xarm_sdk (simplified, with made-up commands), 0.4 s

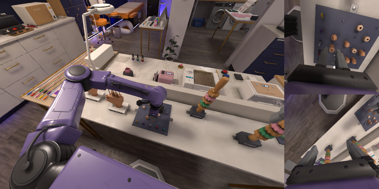R 320 -300 395, 0 0 -100, 50 87 0, 94. L 420 57 65, 0 -1 -100, 100 5 0, 27. Base. Camera 123 26 620, 61 22 -76, 34 -94 0
right.set_servo_cartesian([319.6, -299.6, 394.8, 180.0, 0.0, 150.0])
right.set_gripper_position(850)
left.set_servo_cartesian([420.3, 56.7, 64.8, 180.0, 0.4, 92.6])
left.set_gripper_position(242)
base.move(0.0, 0.0, 0.0)

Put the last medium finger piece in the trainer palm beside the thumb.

right.set_servo_cartesian([319.7, -299.4, 394.8, 180.0, 0.0, 150.0])
left.set_servo_cartesian([421.0, 56.3, 41.3, 180.0, 0.5, 92.6])
